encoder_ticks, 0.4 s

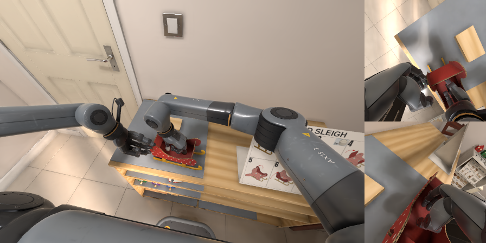R joints 76 11 -80 72 -108 98 -13, 436 111 88, 2 31 -95, -1 -95 -31, 28, tips 17 24 124, 26 69 125, 6 69 125, -13 40 66. L joints 22 105 -49 127 -67 46 -64, 370 185 174, 9 -88 -47, 6 -46 88, 29, tips 17 -24 123, 26 -69 125, 6 -70 124, -13 -40 67. Torso joints 639. Base. Head 10 50. Camera 123 14 650, 63 11 -77, 17 -99 0
2910,2175,1139,2865,822,3161,1896,28,17,24,124,26,69,125,6,69,125,-13,40,66,2303,3240,1493,3496,1284,2572,1315,29,17,-24,123,26,-69,125,6,-70,124,-13,-40,67,639,0,0,2048,2161,2617

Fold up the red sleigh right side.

2902,2173,1132,2857,818,3153,1891,33,16,27,123,27,80,126,6,74,126,-13,40,66,2278,3283,1484,3524,1305,2531,1284,29,17,-23,124,25,-70,124,6,-69,124,-13,-40,67,638,0,0,2048,2160,2616
